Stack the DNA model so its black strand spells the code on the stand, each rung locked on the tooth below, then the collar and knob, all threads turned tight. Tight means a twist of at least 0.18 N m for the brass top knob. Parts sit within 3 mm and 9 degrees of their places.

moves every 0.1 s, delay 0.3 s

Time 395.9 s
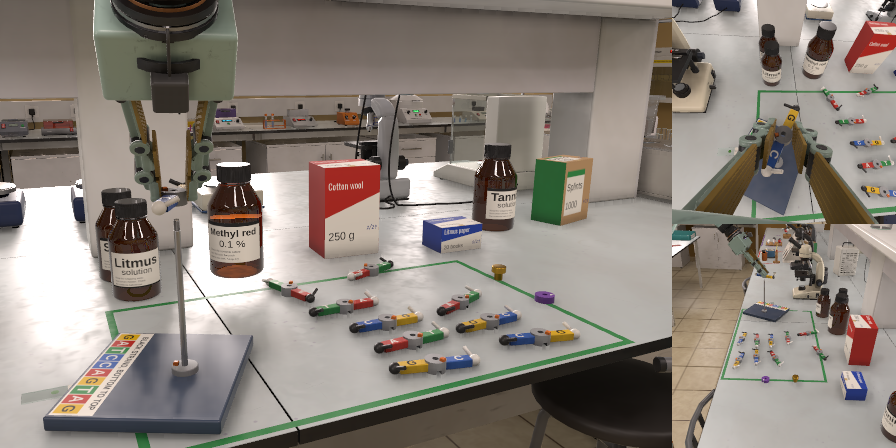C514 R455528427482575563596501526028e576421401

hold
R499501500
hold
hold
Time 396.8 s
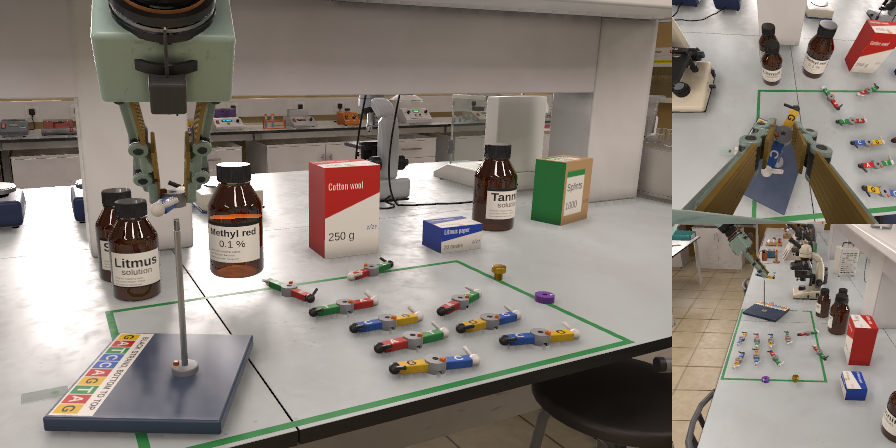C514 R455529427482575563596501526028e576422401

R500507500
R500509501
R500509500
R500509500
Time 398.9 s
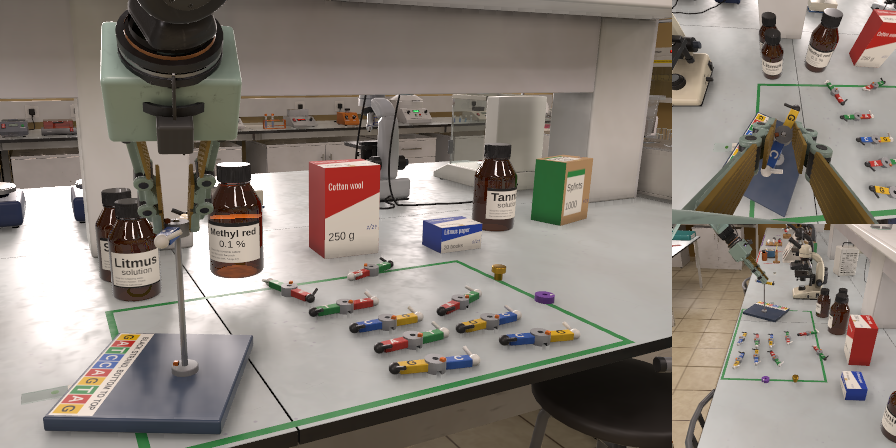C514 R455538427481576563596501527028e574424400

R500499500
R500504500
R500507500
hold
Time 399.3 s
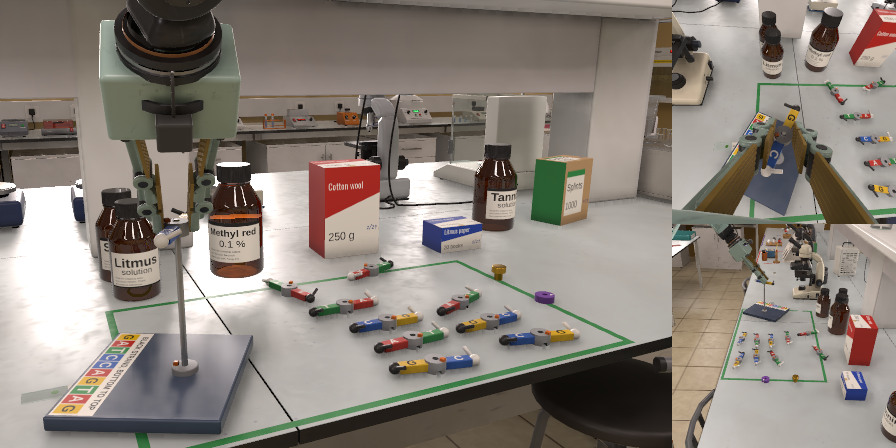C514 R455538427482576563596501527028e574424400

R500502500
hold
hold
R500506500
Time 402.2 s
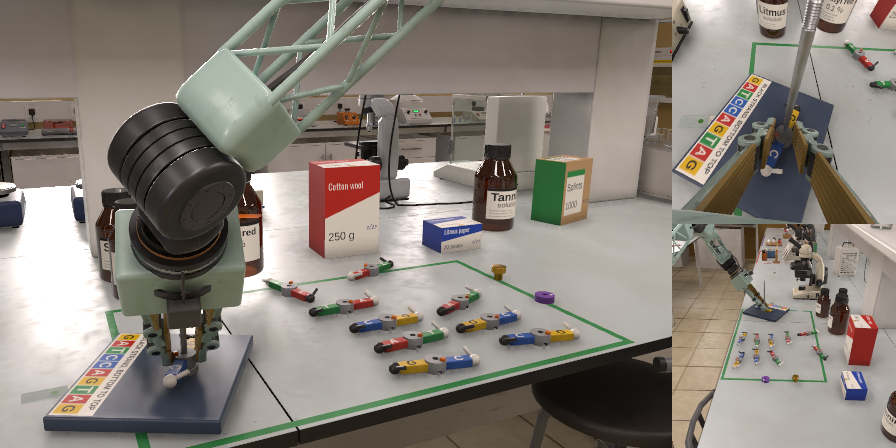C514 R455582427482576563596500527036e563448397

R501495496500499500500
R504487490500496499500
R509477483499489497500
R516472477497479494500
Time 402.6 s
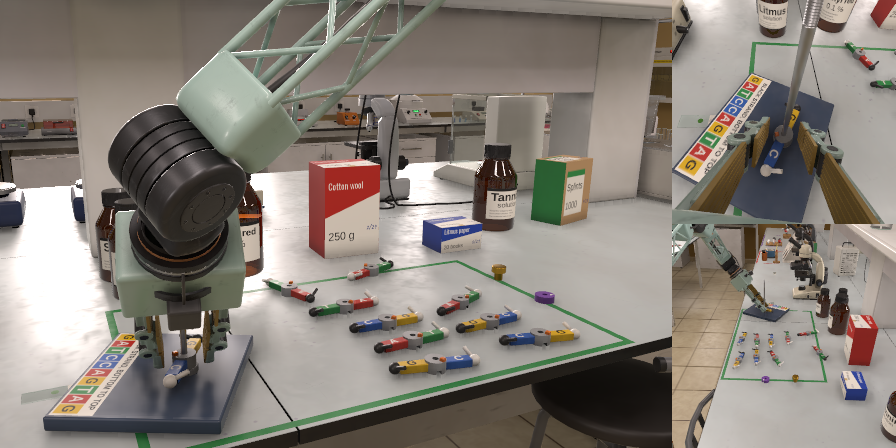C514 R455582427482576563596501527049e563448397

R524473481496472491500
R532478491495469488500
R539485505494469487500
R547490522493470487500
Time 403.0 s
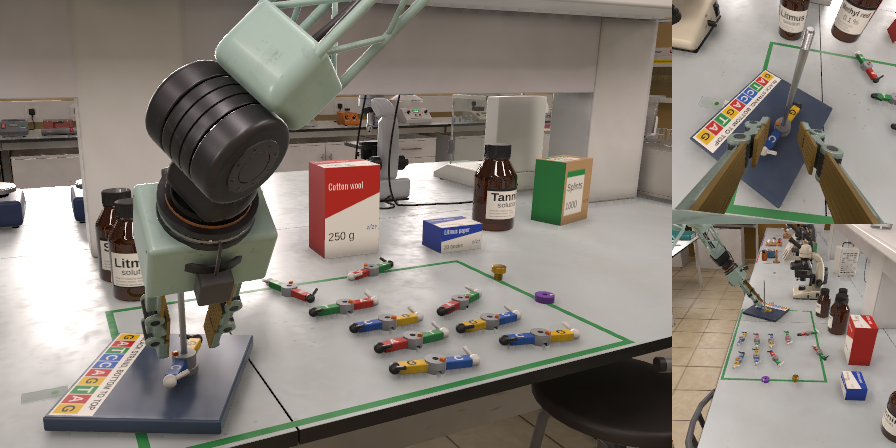C514 R460573419473578557588496547049e569436396

R552494534492471488500
R553497541491472490500
R549498540491474493500
R540499534492478496500
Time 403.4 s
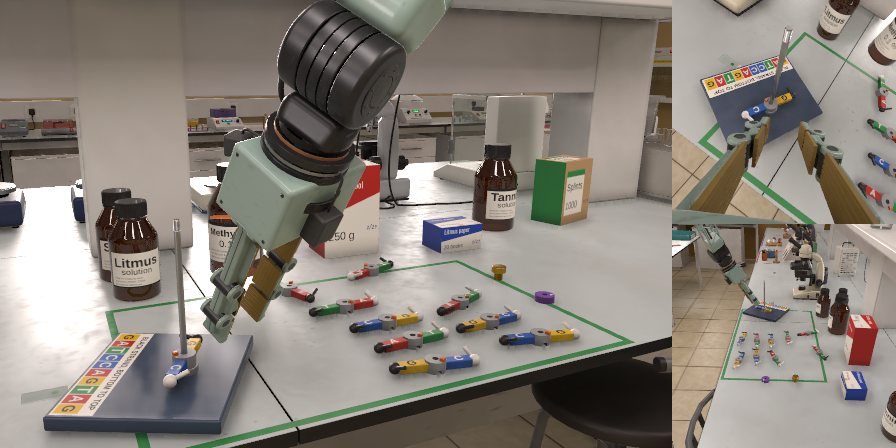C514 R477567423464585537557489581049e583410405

R532500526494481498500
R528501522495482500500
R528502519495483501500
R525505515496487501500
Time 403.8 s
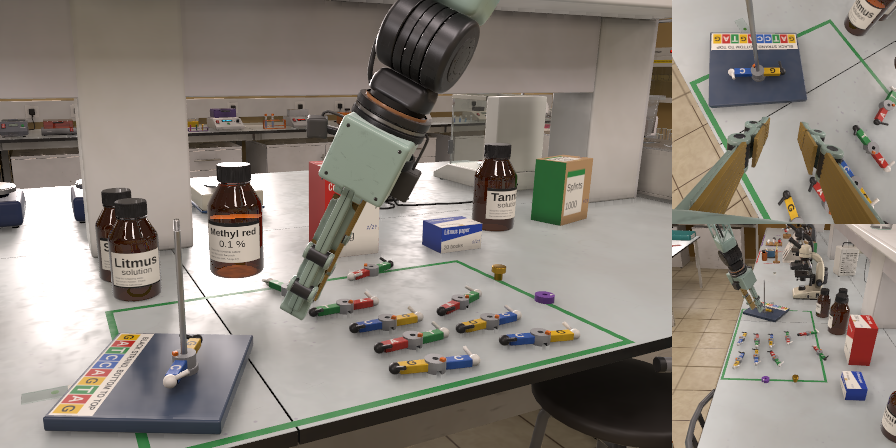C514 R495565437459590514523495597049e595393426

R520506511497490502500
R517505509498492503500
R517504509498492504500
R517503508499491503500
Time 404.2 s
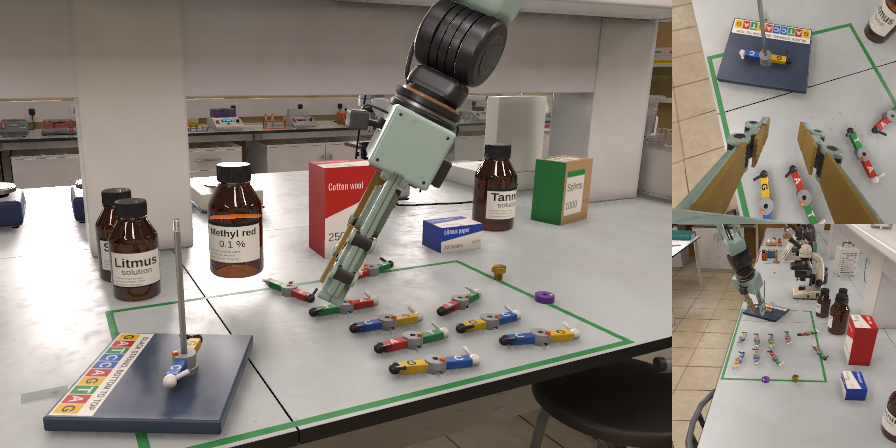C514 R504565444456590499501501600049e601387440

R515502508499491503500
R520502511498489504500
R532505517497485507500
R541507523497482510500
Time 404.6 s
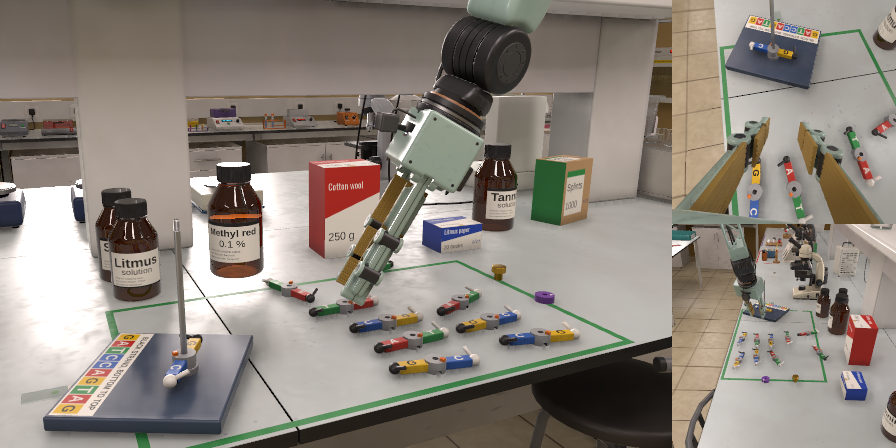C514 R511565448451587492488502599049e604386447

R545511524498483511500
R542517521498486510500
R531523516498490506500
R519525510498493503500
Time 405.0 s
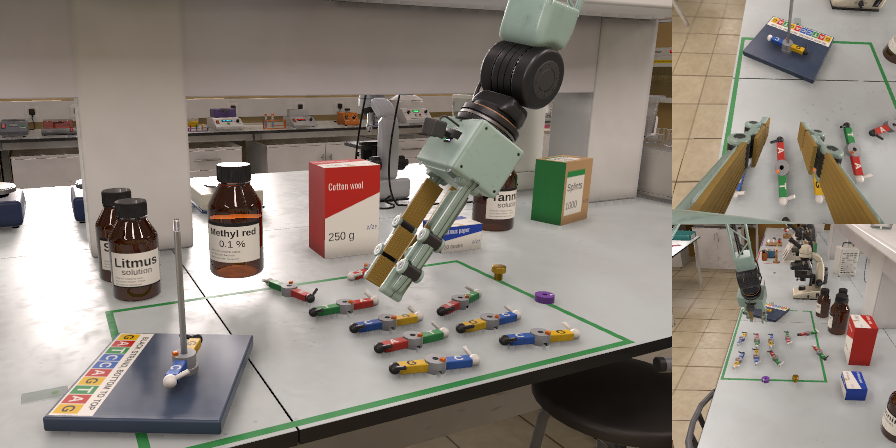C514 R524567455444581480468502595049e606386460

R507521503499495501500
R501515500
hold
R500502499
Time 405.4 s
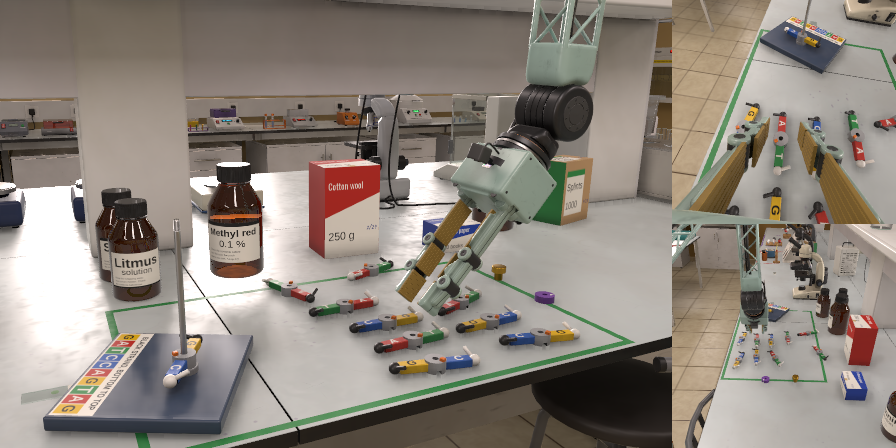C514 R536576461440575471455500589049e602394478

R501500500500500499500
hold
hold
R498507499
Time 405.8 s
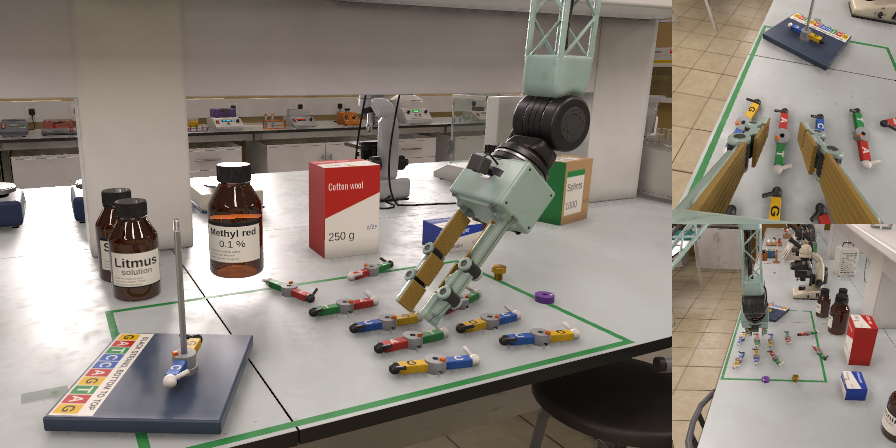C514 R536579461441575470454500589049e600398481

R495514498
R494518498
R495517498
R496513498501501500500
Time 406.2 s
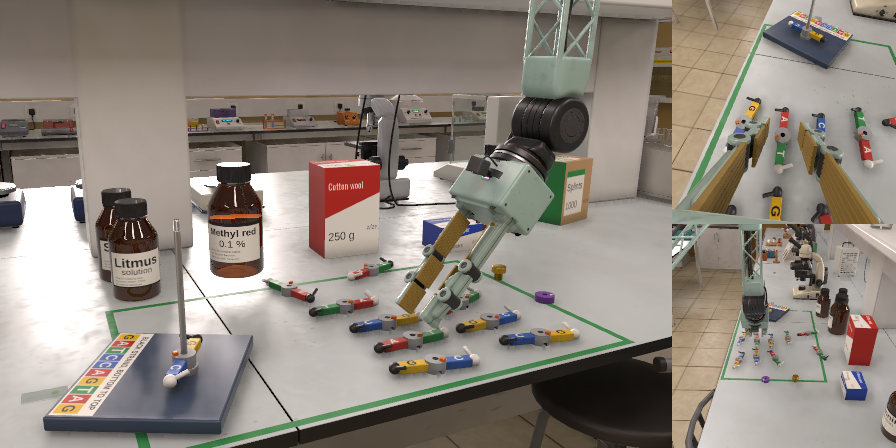C514 R535580460441575470454500589049e599399481

R497511498
R499506498
R499503500500500500500
hold
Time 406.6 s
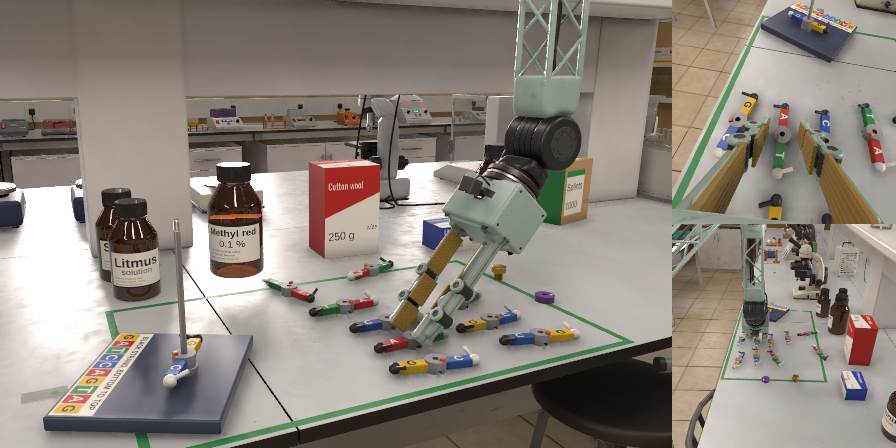C514 R533587460441575470454500589049e593405481

R500500500
R500500500500500500460
R500500500500500500460
R500500500500500500460
hold
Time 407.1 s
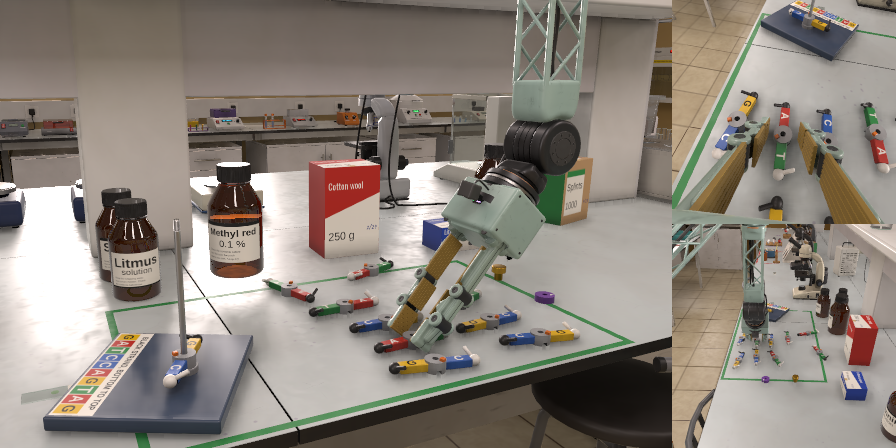C514 R533588459442575470454500589049e592407481

R500500500500500500461
hold
hold
hold
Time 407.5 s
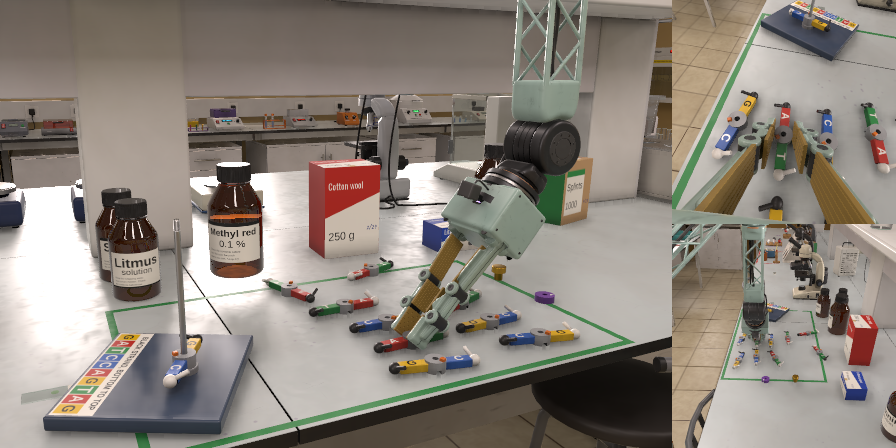C514 R533588459441575470454500589029e592407481

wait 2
R498490499
R495479499500501501500
R487466496500504500500
R476459493499507499500
R465456489497510497500
R458455487497512496500
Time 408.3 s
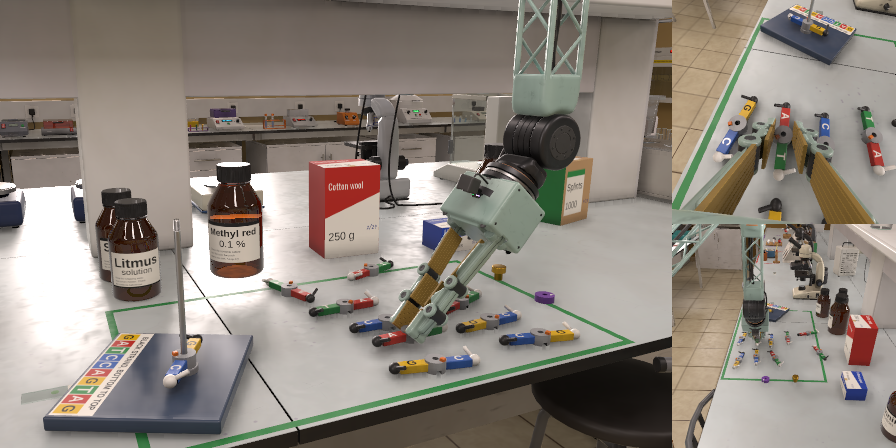C514 R532584459441575470455500589029e594403480

R454458485497514496500
R453459484497516496500
R452460484498519496500
R451461483499521496500
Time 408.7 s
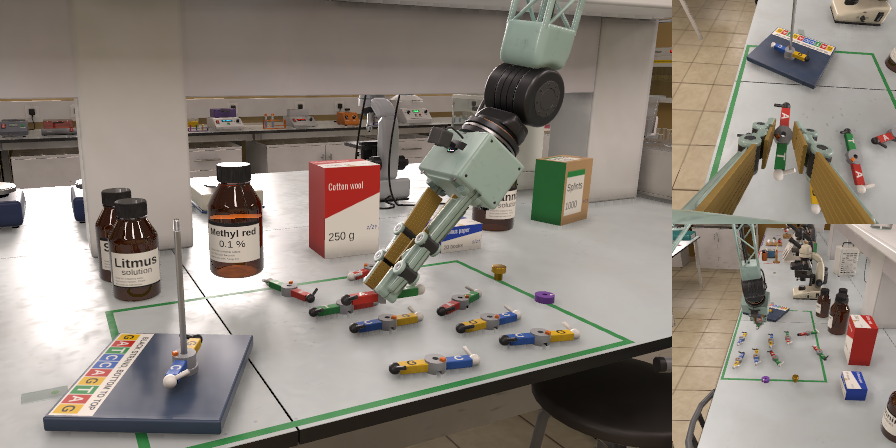C514 R519567455441577475467505594029e604390466

R451463481501525496500
R453465480502526497500
R464473483502522498500
R473478491502516500500
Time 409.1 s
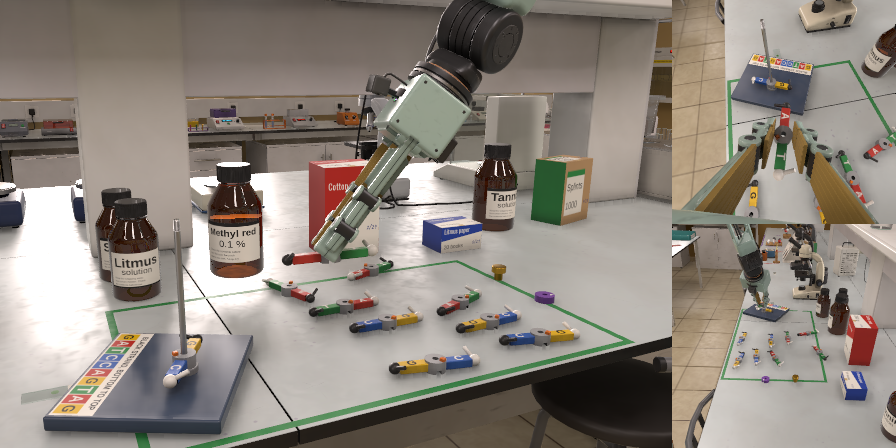C514 R499550449442581487492510599029e609382450

R477483496502512502500
R479487495502512502500
R482488493502512500500
R482489493503512500500
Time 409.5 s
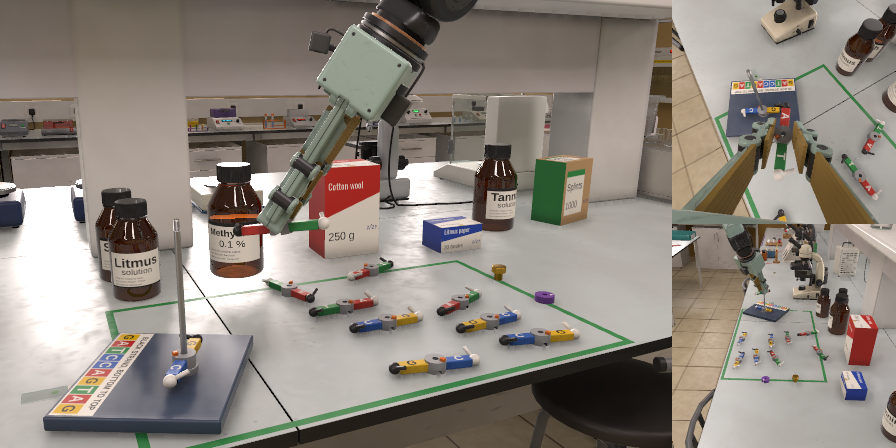C514 R485540442446584507523507597029e609381435

R478488490504516501500
R470484485506524503500
R463483480508531503500
R461486478509532505500
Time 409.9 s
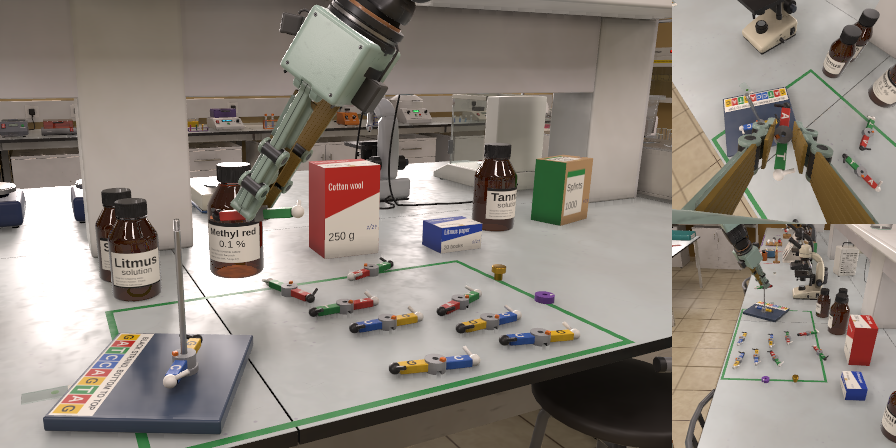C514 R477535439448583518539505592029e607383429

R464493479509528506500
R473502485507518506500
R482508491504509504500
R491508497502502503500
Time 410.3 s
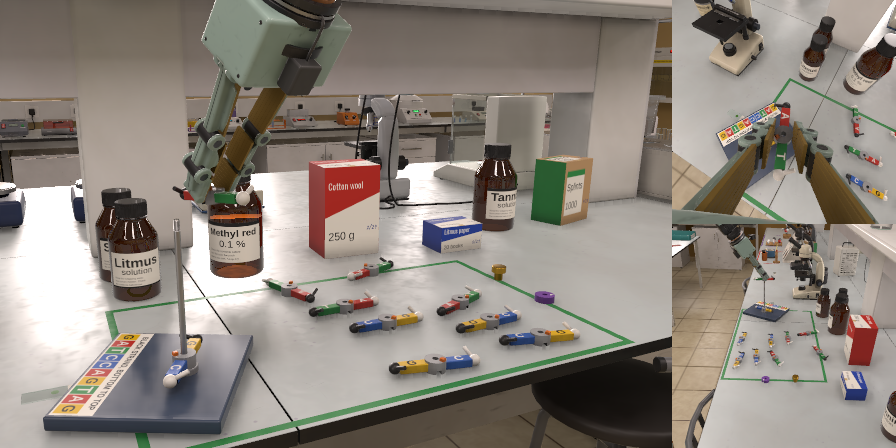C514 R464528432459581542572500570029e595394414

R497504499
hold
hold
R500506501
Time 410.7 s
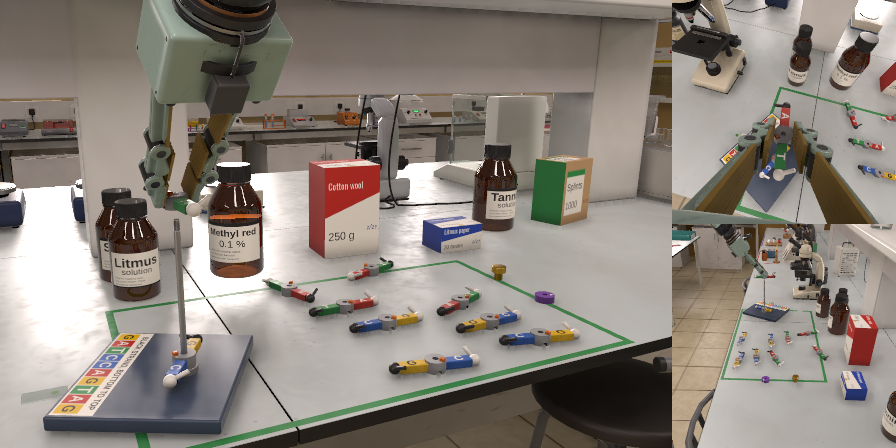C514 R455530427464576554583500555029e586407405

R500510501
R499511500
R500509500
R501509500
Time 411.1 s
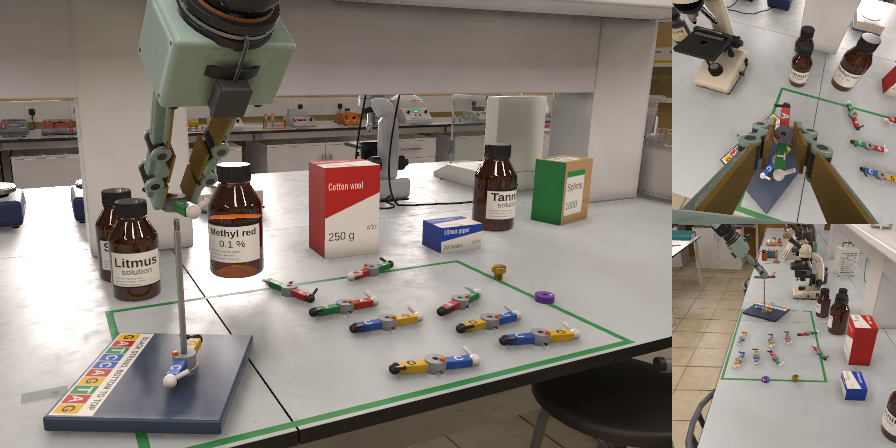C514 R456531427463576554583500556029e586407405

R500510501
R500509500
R500508500
R500508500
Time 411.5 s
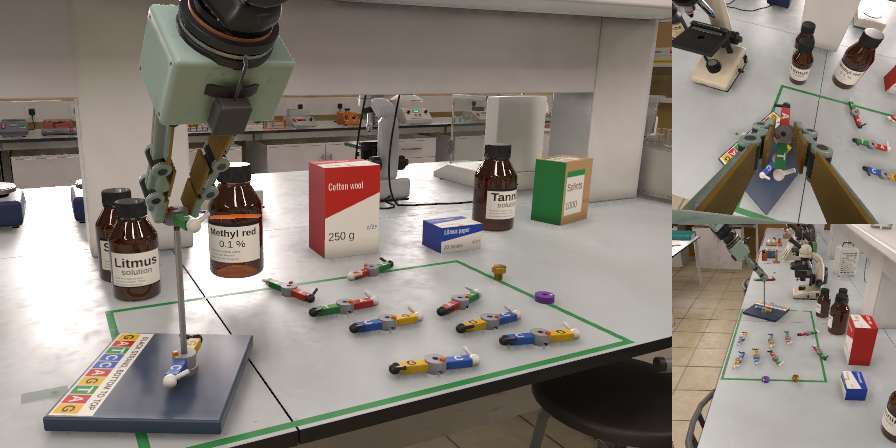C514 R455535427463576554583500556029e584409405

R500508500
hold
hold
R500500500
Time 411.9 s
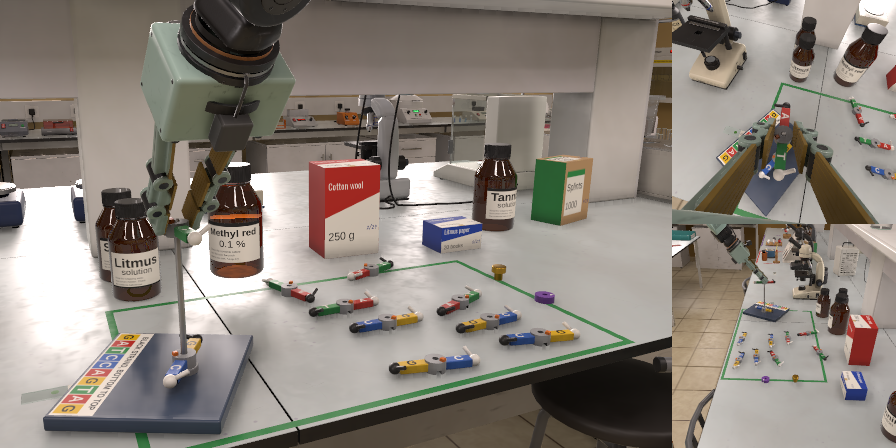C514 R455539427463576554583500556029e583410405

hold
R500501500
R500505500
R500511500
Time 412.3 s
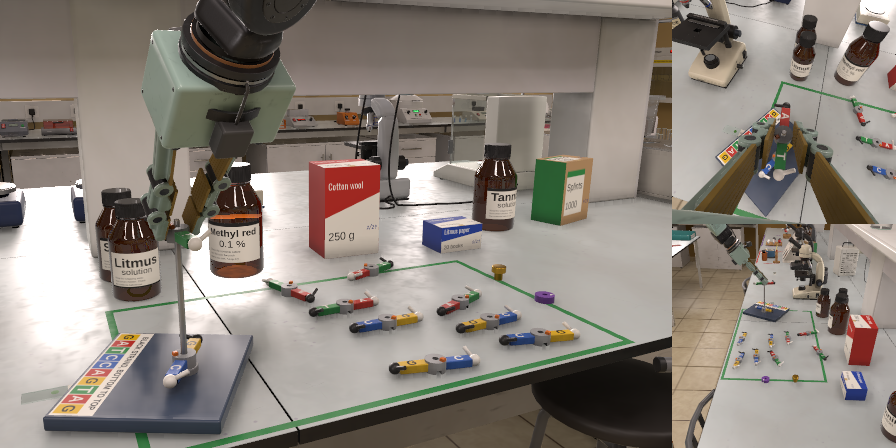C514 R455540427463576554583500556029e583411404

R500519500
R500525500
R500533500
R500539500
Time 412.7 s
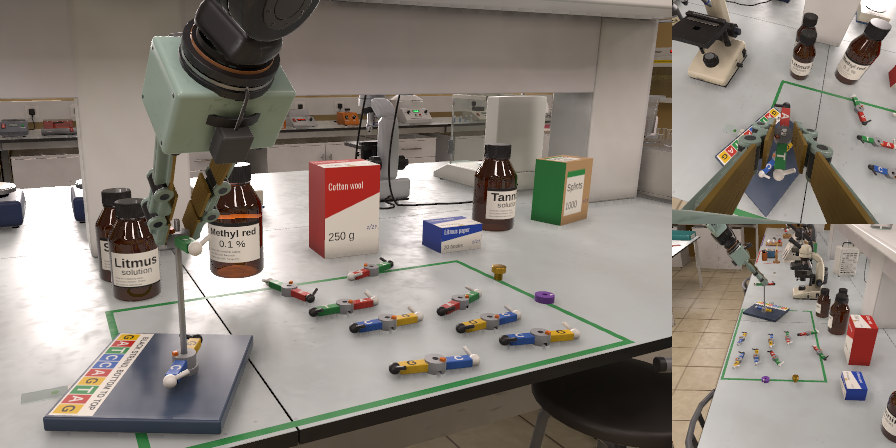C514 R455542427463576554583500556029e582412404

R500542500
R500541500
R500537500
R500532500
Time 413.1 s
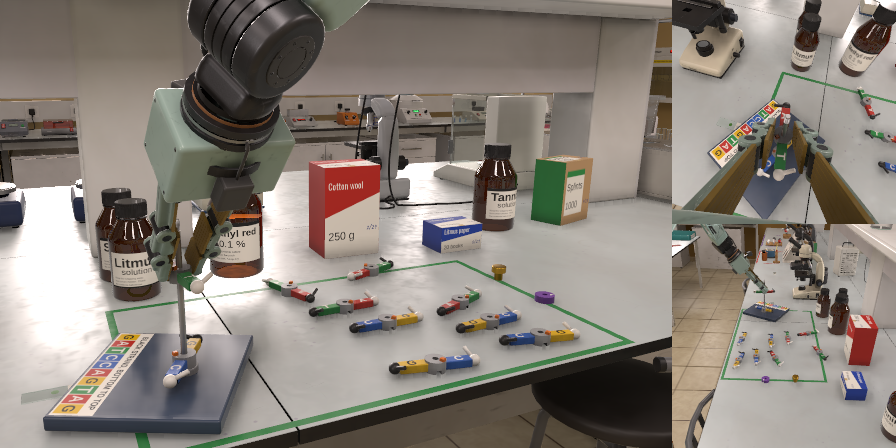C514 R455555427463576554583500556029e577419403

R500524500
R500518500
R500512500
R500509500
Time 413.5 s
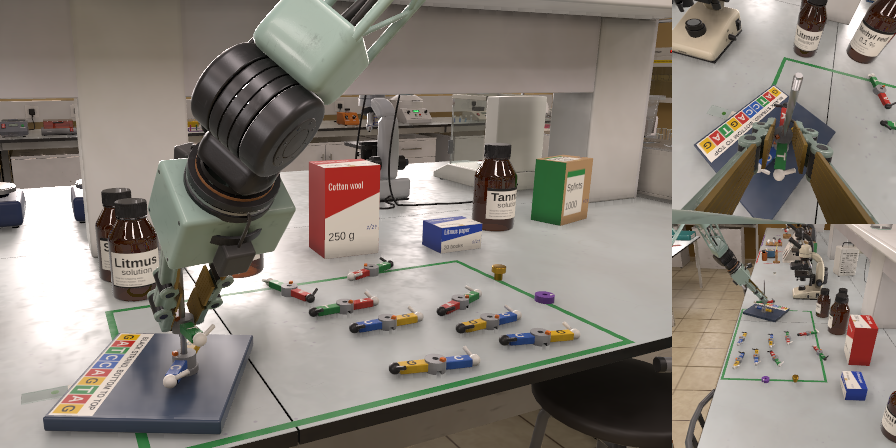C514 R455571427463576554583500556029e572428402

R500506500
R500504500
hold
hold
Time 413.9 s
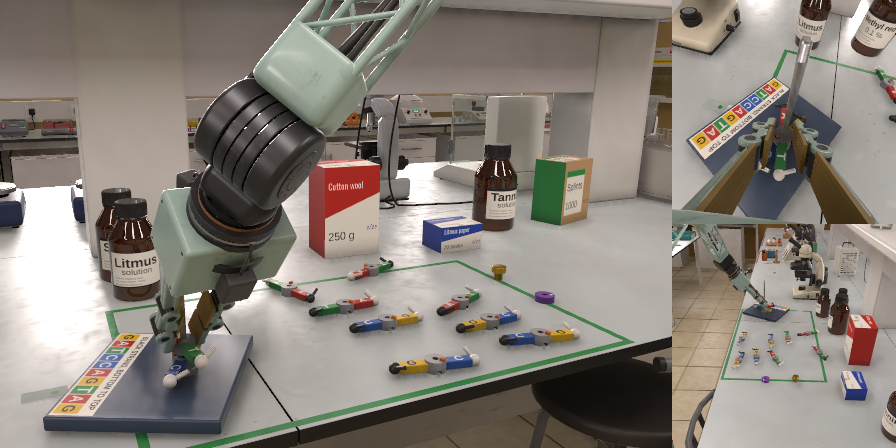C514 R455577427463576554583500556029e570431401

R500502500500500500520
hold
R500502500
hold
